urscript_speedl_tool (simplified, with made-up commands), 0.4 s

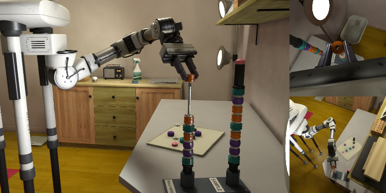R 139 116 857, 31 67 -67, -91 -1 -42, 31. Base. Camera 499, 0 21 98, 100 1 0

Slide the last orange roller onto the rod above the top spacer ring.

speedl(in_tool([-0.034, 0.000, 0.038, 0.00, 0.00, 0.00]), a=5)
rq_move(255)
set_base([0.000, 0.000, 0.000])
